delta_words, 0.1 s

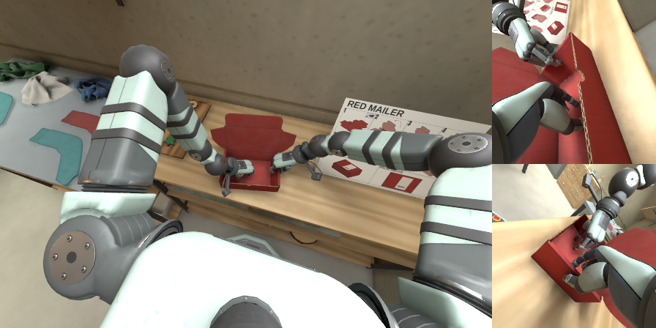R 128 633 307, -3 100 1, -100 -3 8, 0, tips 13 33 103, 16 55 103, 5 38 52, -8 37 47. L -5 667 304, -4 99 10, -93 0 -36, 14, tips 12 -20 104, 13 -59 105, 6 -36 62, -8 -34 55. Base. Head 17 62. Camera 1462, 0 88 47, 100 0 0

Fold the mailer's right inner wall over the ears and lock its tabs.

R right 3 down 16 near 3 tipnear 1 tipright 1 close 1t502522489i500487497m500500500r500500500 L left 3 down 10 tipaway 0 close 14t504496500i501504500m500501500r500500500 B500500500
